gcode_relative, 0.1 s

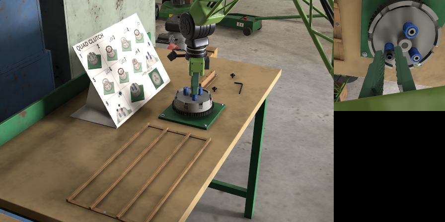R 896 16 91, 1 0 -100, 87 -50 0, 19. Base. Camera -248 809 765, 76 -45 -47, -51 -86 1

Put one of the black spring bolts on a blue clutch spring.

G91 G1 X-0.3 Y0.2 Z0.0 A0.2 B0.2 C-1.4 S33.8
